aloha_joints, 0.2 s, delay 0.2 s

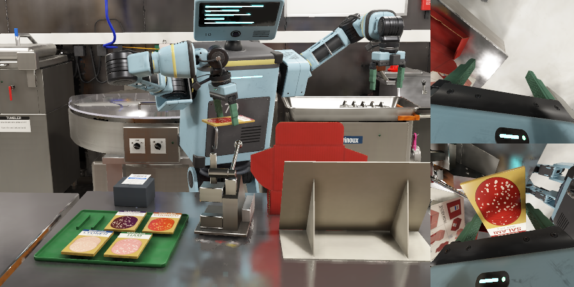R joints 124 49 -93 121 113 -85 -22, 356 -166 1163, -1 17 -98, -100 -8 0, 94. L joints -7 128 25 94 125 -90 18, 411 435 1244, 0 0 -100, 0 100 0, 110. Torso joints 501. Base. Camera 1860 -820 1493, -90 36 -24, 38 93 -1
[-0.121, 2.227, 0.438, 1.644, 2.185, -1.563, 0.321, 1.00, 2.159, 0.862, -1.616, 2.121, 1.980, -1.488, -0.384, 0.86, 0.501, 0.000, 0.000, 0.000]

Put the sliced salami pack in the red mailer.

[-0.112, 2.225, 0.439, 1.644, 2.186, -1.567, 0.321, 1.00, 2.165, 0.557, -1.641, 2.014, 1.937, -1.371, -0.057, 0.78, 0.500, 0.000, 0.000, 0.000]
